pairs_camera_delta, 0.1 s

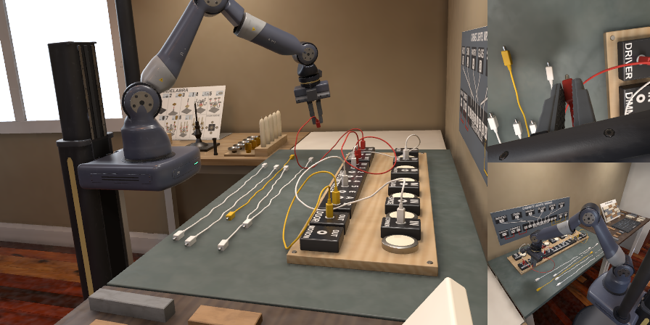R 245 -142 1528, 23 91 34, 96 -16 -22, 12. Base. Camera 1187, -7 -97 -22

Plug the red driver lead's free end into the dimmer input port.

position x=+34 y=-11 z=-31 rotation rx=-13.4 ry=-4.1 rz=+1.8 grip=-12 | base forward=+0 left=+0 turn_left=+0.0
